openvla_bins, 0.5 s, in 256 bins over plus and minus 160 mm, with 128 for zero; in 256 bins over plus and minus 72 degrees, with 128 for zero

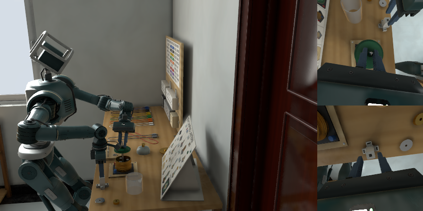R -270 317 1494, 1 96 29, 19 28 -94, 41. L -188 207 1629, -7 95 -30, -99 -3 14, 17. Base. Camera 805, -1 -96 -29

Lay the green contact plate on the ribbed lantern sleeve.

128 128 128 128 128 128 94 128 161 138 128 128 128 23 128 128 128
